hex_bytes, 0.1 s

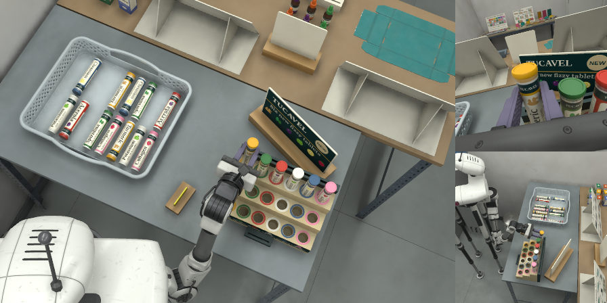R 166 1390 559, 43 26 86, 90 -2 -44, 28. Base. Camera 2494, 7 93 37, 100 -7 0

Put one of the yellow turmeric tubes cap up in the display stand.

7B58037DC800868805FFF800800800
